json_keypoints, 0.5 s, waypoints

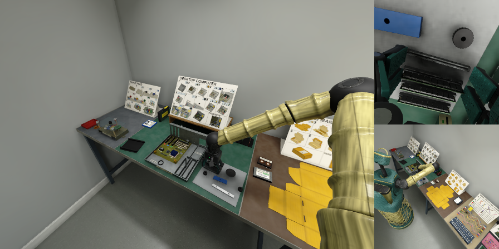R 645 -258 36, 8 -7 -99, 68 74 0, 87. Base. Head -10 35. Camera 137 -16 728, 81 -14 -58, -17 -98 0
{"arm": {"points": [634.6, -249.5, 155.6, 608.4, -297.5, 36.1, 680.9, -218.4, 36.6]}, "base": [0.0, 0.0, 0.000], "head": [-0.174, 0.612]}

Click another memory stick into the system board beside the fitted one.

{"arm": {"points": [662.3, -243.3, 244.2, 630.7, -279.5, 124.0, 695.9, -207.1, 124.5]}, "head": [-0.172, 0.611]}
